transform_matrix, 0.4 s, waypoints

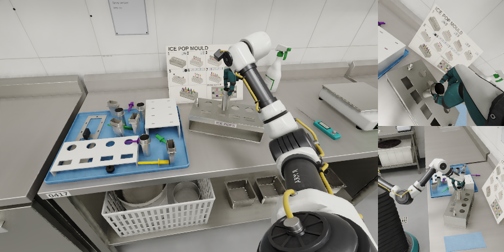R 490 -599 1103, 0 1 -100, 87 -49 0, 17, tips 15 25 124, 15 69 125, 7 45 63, -10 42 56, -22 41 51. Base. Head -38 39. Camera 74 -60 1468, 59 -48 -65, -62 -78 2
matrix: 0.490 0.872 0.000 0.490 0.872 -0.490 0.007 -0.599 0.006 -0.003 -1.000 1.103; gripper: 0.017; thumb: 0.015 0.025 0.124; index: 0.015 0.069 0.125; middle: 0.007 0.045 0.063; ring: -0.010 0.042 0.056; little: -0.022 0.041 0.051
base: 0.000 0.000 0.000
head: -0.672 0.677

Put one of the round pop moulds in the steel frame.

matrix: 0.714 0.700 -0.005 0.481 0.700 -0.714 0.003 -0.664 -0.001 -0.006 -1.000 1.102; gripper: 0.002; thumb: 0.016 0.035 0.122; index: 0.016 0.059 0.123; ring: -0.010 0.043 0.056; little: -0.021 0.041 0.052
base: 0.000 0.000 0.001
